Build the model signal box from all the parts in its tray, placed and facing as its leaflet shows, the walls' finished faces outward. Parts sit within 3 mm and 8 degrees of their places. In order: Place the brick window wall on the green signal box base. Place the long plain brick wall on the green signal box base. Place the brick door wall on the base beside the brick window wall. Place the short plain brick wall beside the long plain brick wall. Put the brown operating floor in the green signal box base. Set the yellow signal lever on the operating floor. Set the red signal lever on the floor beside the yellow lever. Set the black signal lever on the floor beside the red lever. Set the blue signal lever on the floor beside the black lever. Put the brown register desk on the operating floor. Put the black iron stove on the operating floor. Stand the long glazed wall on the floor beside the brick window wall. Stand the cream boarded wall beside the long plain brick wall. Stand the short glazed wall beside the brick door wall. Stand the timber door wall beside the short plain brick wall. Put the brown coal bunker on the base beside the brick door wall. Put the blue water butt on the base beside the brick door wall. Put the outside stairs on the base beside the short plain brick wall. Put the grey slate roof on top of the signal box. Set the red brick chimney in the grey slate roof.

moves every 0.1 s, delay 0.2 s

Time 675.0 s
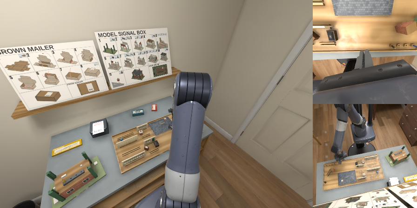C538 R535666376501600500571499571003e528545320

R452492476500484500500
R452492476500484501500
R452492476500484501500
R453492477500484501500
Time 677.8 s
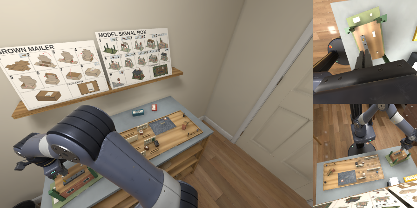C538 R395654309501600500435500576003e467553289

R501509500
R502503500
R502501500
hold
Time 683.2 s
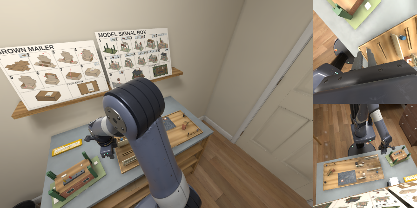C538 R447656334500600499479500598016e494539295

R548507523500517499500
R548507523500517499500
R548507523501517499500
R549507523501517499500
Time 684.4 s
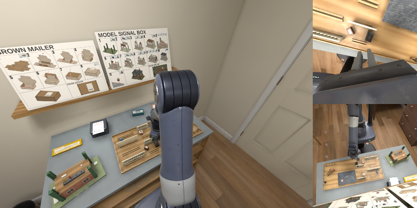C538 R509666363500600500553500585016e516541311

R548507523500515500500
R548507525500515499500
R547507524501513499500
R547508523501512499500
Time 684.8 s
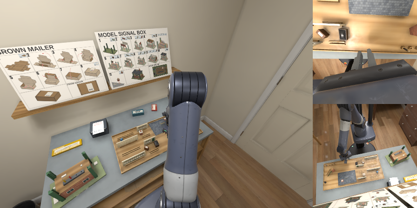C538 R530669373499600499571501570016e526545320

R548508524500512499500
R545507522500511499500
R541506520500509500500
R530504514501506500500
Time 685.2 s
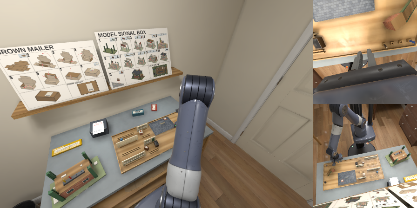C538 R551673383500600500583500556016e536552328

R518503509501504499500
R508501504
R503500502
R501499500500500500500
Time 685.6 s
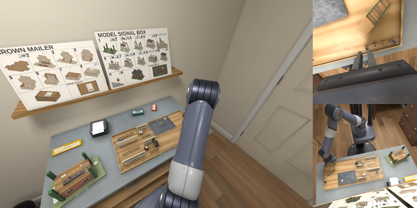C538 R564675389500600500588500547016e543557332

hold
hold
hold
hold
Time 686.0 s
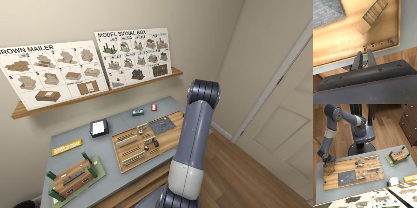C538 R565675390500600500589500546016e543558333

hold
R499500499
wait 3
R499504499
R499509499
R500515499
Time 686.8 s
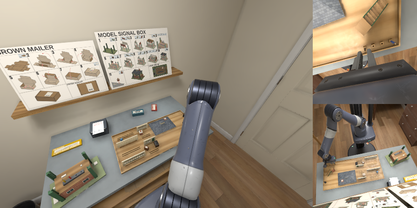C538 R565675390500600500589500546016e543558333

R500518499
R500516500
R500511500
R500505500
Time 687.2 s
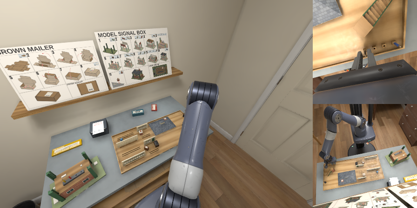C538 R565682389500600500589500546016e544561335

hold
hold
R500500499500500500483
hold
hold
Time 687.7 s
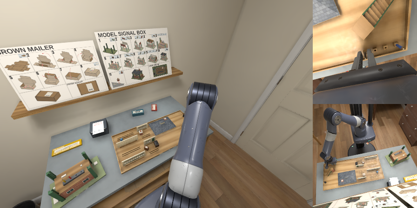C538 R565684390500600500589500546016e545563337

hold
hold
hold
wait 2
R499492499
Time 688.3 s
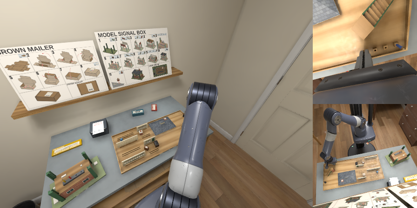C538 R565685389500600500589500546003e545563337

R498485499
R492485496500498500500
R484488491500497500500
R471490485500494500500
R460489481500491500500
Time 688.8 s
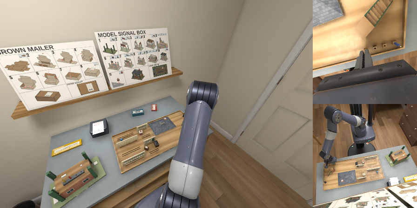C538 R564680389500600500588500547003e543560335

R454489478500489500500
R451489476500487501500
R450489475500486501500
R451488475500486501500
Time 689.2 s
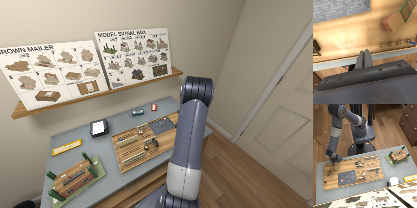C538 R548676382501600500582499557003e535552329

R451489476500485500500
R450489476500484500500
R451489476499483501500
R451488476499483501500
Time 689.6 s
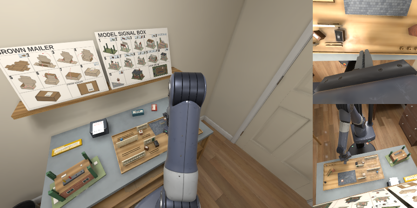C538 R526671372501600501568499574003e523545320

R451489476500482501500
R451489476500482501500
R450489476499482501500
R450489477499482500500
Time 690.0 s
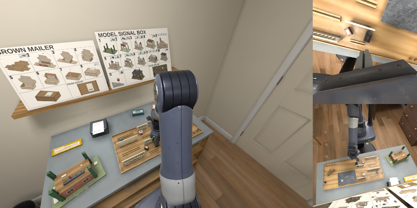C538 R505666362500600501547499588003e514541311

R451489477500481500500
R451488477500481501500
R450488477499482501500
R450489478499482501500
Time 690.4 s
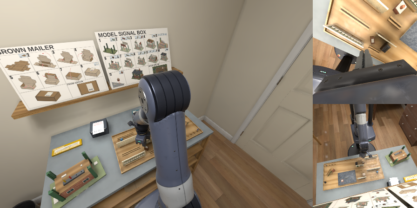C538 R483662352501600501521499598003e507538302

R451489477500482501500
R451489477500482501500
R450489477499482500500
R450489478499483500500
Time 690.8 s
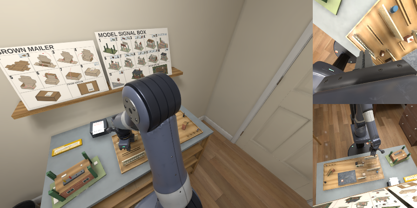C538 R462657342500600501494499600003e501538297

R450489477500483501500
R450489477500484501500
R450489477499485501500
R450489477499485500500
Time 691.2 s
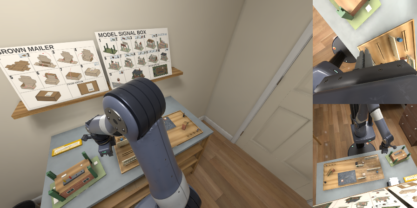C538 R440652332501600501468500595003e493539294

R450489477500485500500
R451491477500485501500
R454499478499487501500
R460510481499490501500
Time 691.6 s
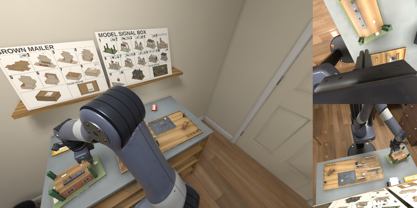C538 R418648322501600500448500585003e482543291

R470524486500494501500
R481533491
R492529496
R498520499
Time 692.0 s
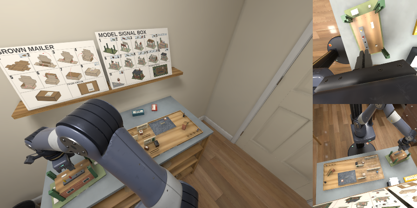C538 R401652314500600500435500576003e470550290

R501510500
R502504500
hold
R501500500
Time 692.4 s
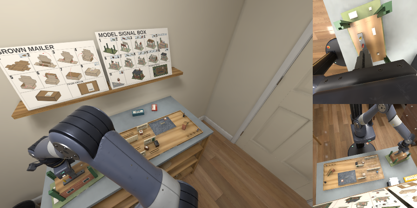C538 R398662313500600500435500576003e465555291

hold
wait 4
R503499500
hold
hold
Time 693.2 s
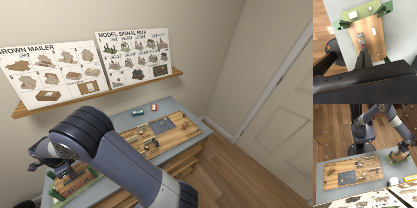C538 R398662313500600500435500576003e465555291

hold
R501500500
R501503500500500499500
R501504500
R501504500
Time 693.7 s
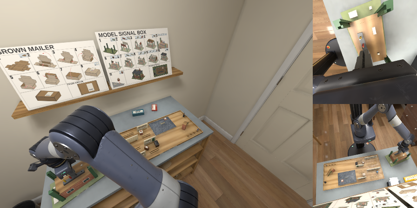C538 R399662313500600500435500576003e465555291

R501503500
R501503500
R501504500
R501504500
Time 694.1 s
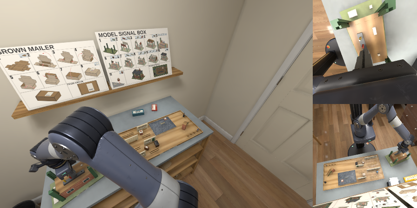C538 R399664313501600500435500576003e464556291

R501504500
R501503500
R501503500
hold
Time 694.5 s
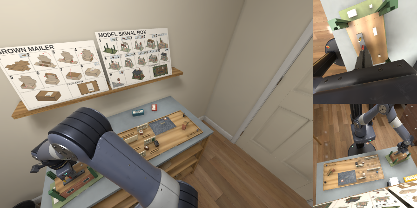C538 R399666313501600500435500576003e463557292

hold
R501500500500500500510
hold
hold
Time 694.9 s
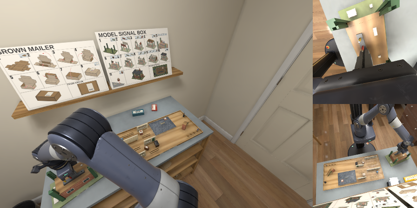C538 R399667313501600500435500576003e462557292

hold
hold
hold
R501492500
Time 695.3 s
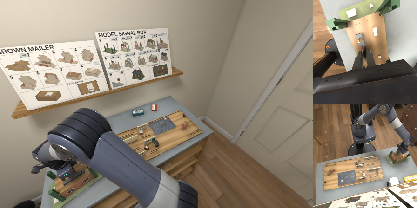C538 R399667313501600500435501576013e462557292

R501484500
R501479500
R502479500
R502481500
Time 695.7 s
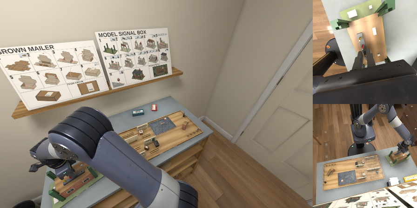C538 R399663313501600500435500576013e464556291

R504482501500500500503
R512484505500502500500
R522488510500504500500
R534495516500506500500
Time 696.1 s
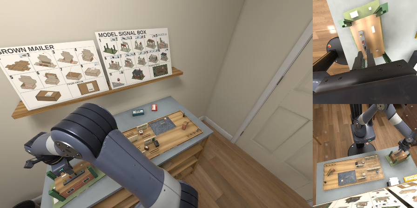C538 R400655313501600500435500576016e467552290

R542501520500508500500
R548504522500510500500
R550505523500511500500
R551506524500512500500
